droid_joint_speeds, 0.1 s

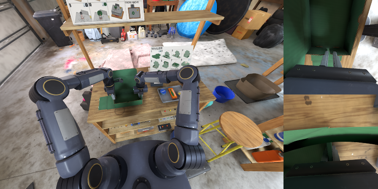R joints 10 59 35 82 -58 64 47, 543 -107 895, 1 0 -100, -2 -100 0, 9. L joints 0 54 20 73 -35 72 -59, 541 115 946, -13 0 -99, -99 1 13, 14. Torso joints 555. Base. Head -12 52. Camera 44 -16 1562, 61 -12 -78, -20 -98 0

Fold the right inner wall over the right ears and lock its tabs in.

[0.01, -0.15, 0.06, 0.04, 0.09, 0.06, -0.04, 0.83, 0.00, -0.01, 0.00, 0.02, 0.00, -0.01, 0.01, 0.86, 0.000, 0.000, 0.000, 0.00, 0.00, 0.00]
